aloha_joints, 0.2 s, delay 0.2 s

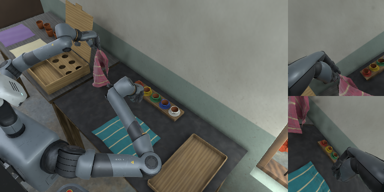R joints 44 64 -32 127 53 -87 56, 563 -181 1012, -1 1 -100, 100 6 -1, 0, tips 15 41 121, 24 51 125, 6 50 124, -13 51 121. L joints 65 59 -37 105 58 -69 42, 681 135 1153, 27 -16 -95, -92 24 -30, 0, tips 16 -41 124, 24 -49 125, 6 -47 124, -13 -47 121. Torso joints 600. Base. Camera -137 -661 1945, 59 35 -73, 52 -86 0
[1.139, 1.023, -0.651, 1.832, 1.013, -1.212, 0.734, 0.00, 0.016, -0.041, 0.124, 0.024, -0.049, 0.125, 0.006, -0.047, 0.124, -0.013, -0.047, 0.121, 0.760, 1.119, -0.564, 2.215, 0.926, -1.525, 0.985, 0.00, 0.015, 0.041, 0.121, 0.024, 0.051, 0.125, 0.006, 0.050, 0.124, -0.013, 0.051, 0.121, 0.600, 0.000, 0.000, 0.000]

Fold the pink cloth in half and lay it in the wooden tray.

[1.238, 0.900, -0.747, 1.871, 0.881, -1.323, 0.885, 0.00, 0.020, -0.064, 0.114, 0.023, -0.036, 0.119, 0.006, -0.040, 0.121, -0.013, -0.047, 0.121, 0.753, 1.124, -0.559, 2.218, 0.928, -1.521, 0.984, 0.00, 0.015, 0.042, 0.121, 0.024, 0.054, 0.125, 0.006, 0.050, 0.124, -0.013, 0.051, 0.121, 0.600, 0.000, 0.000, 0.000]
